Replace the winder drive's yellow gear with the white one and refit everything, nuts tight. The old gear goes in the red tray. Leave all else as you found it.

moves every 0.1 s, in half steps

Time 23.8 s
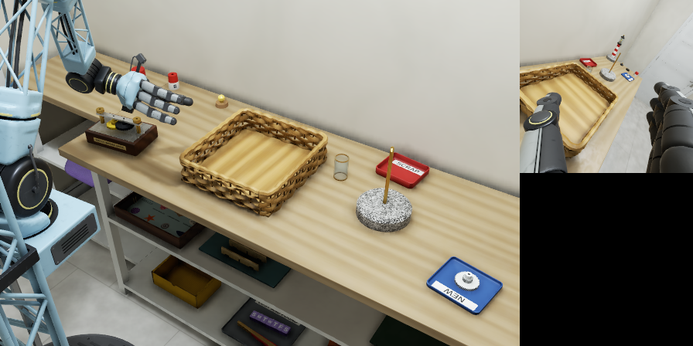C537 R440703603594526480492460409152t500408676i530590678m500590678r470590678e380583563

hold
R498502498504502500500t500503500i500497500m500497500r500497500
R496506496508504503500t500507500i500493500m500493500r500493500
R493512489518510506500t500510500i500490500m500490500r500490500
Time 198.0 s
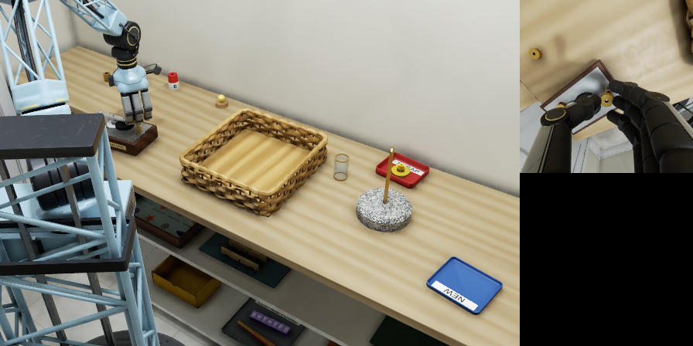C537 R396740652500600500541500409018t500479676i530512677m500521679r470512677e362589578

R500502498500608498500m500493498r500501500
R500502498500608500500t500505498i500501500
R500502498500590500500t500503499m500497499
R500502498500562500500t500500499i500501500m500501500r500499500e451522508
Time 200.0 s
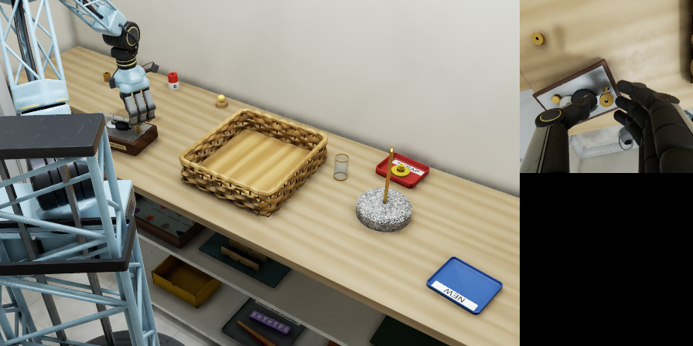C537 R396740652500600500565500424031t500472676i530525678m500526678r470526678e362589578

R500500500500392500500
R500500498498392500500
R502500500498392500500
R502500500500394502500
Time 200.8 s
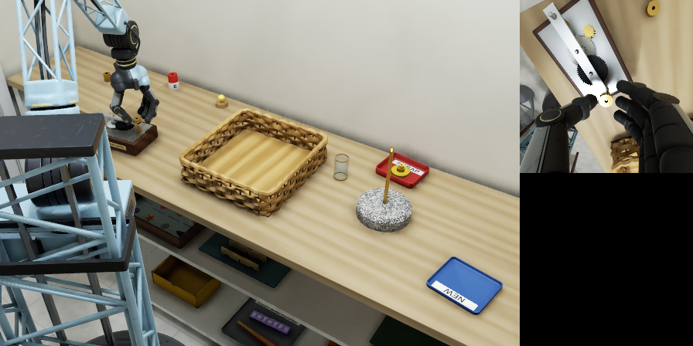C537 R396740652501600500581499559031t500472676i530525678m500526678r470526678e379585576

R500500500500398500500
R500500500498398500500
R500502500498398500500
R502502500498398502500
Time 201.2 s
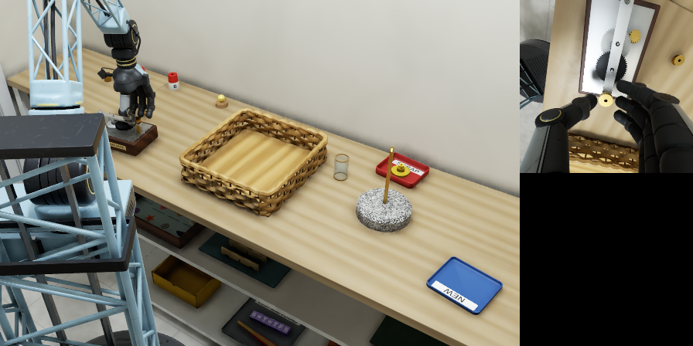C537 R396740652501600500523500597031t500472676i530525678m500526678r470526678e387585575

R500500498500396502500
R500500498500396500500
R500500500500398500500
R500500500500398500500
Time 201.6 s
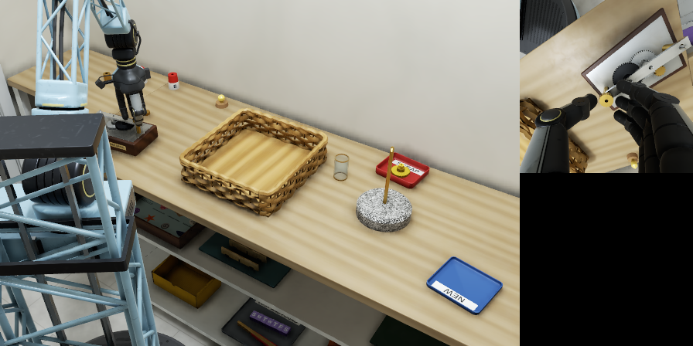C537 R396740652501600500453500588031t500472676i530525678m500526678r470526678e394585575

R502500500500398500500
R500500498500396500500
R500502500498396500500
R500502500498398500500
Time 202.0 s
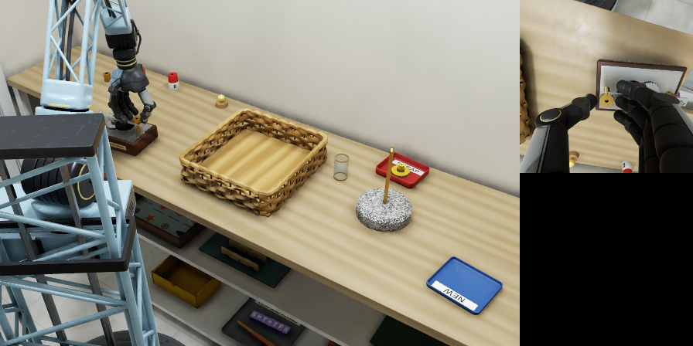C537 R396740652501600500406501534031t500472676i530525678m500526678r470526678e402585574

R500500500500398500500
R500500500500398500500
R500500500500396500500
R500502502498394500500
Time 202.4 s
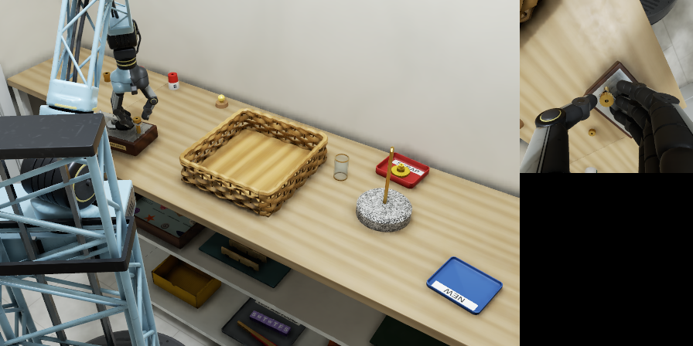C537 R396740652501600500407501464031t500472676i530525678m500526678r470526678e410587574

R500500500500392502500
R500500500500392502500
R502500498500404500500t500504500i500497500m500496500r500498500
R500502500500430500500t500505500i500495500m500494500r500496500
